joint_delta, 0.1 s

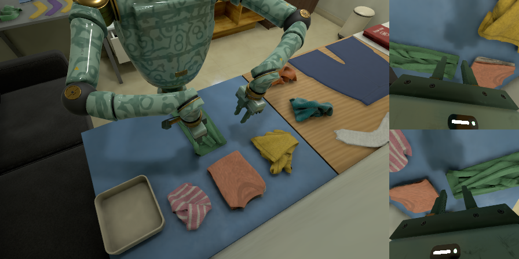R joints 72 29 -83 100 103 -96 8, 442 -74 136, -1 17 -98, -100 0 1, 37. L joints 76 39 -89 104 105 -89 0, 435 131 134, -3 -18 -98, 100 -1 -3, 35. Torso joints 383. Base. Camera 773 -265 746, -49 27 -83, 45 89 2

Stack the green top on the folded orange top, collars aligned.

R479483498458490513468500 L481454496451487511489500 B500500500
